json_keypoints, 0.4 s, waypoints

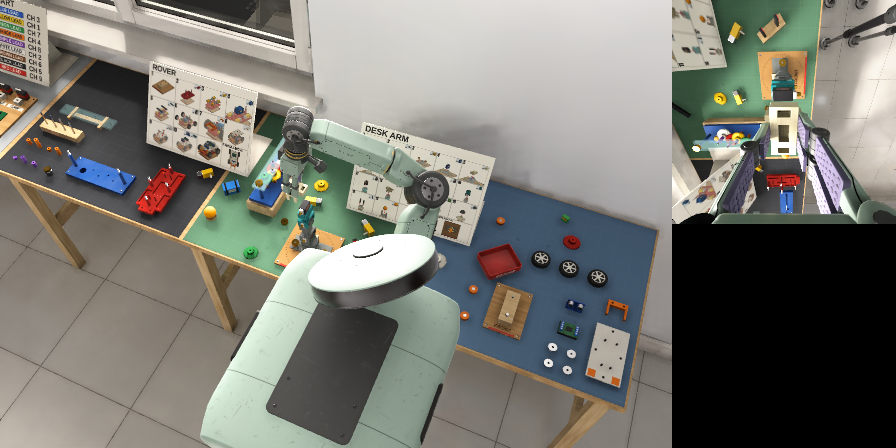R 497 359 335, 0 13 -99, -100 2 0, 31. Base. Camera -419 -221 1669, 51 26 -82, 41 -91 -3
{"arm": {"points": [497.3, 343.3, 453.5, 522.9, 358.8, 334.5, 471.7, 360.1, 334.7]}, "base": [0.0, 0.0, 0.000]}

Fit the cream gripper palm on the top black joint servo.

{"arm": {"points": [498.9, 350.7, 435.0, 518.5, 367.9, 316.2, 478.2, 367.9, 316.4]}, "base": [0.0, -0.2, 0.000]}
